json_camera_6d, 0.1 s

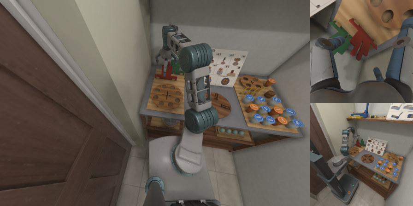R 92 -330 831, 5 23 97, -99 -14 9, 125, tips 0 -72 158, 124 0 138, 0 72 157, -124 0 139. Base. Camera 731, 0 -54 -84
{"arm": {"position": [0.092, -0.330, 0.831], "rotation": [-0.156, 0.963, -0.221, -0.986, -0.139, 0.089], "gripper": 0.125, "thumb": [0.000, -0.072, 0.158], "index": [0.124, 0.000, 0.138], "middle": [0.000, 0.072, 0.157], "ring": [-0.124, 0.000, 0.139]}, "base": [0.000, 0.000, 0.000]}

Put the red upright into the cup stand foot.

{"arm": {"position": [0.096, -0.327, 0.840], "rotation": [-0.155, 0.963, -0.221, -0.986, -0.139, 0.088], "gripper": 0.118, "thumb": [0.000, -0.067, 0.158], "index": [0.124, 0.000, 0.138], "middle": [0.000, 0.066, 0.157], "ring": [-0.124, 0.000, 0.138]}, "base": [0.000, 0.000, 0.000]}
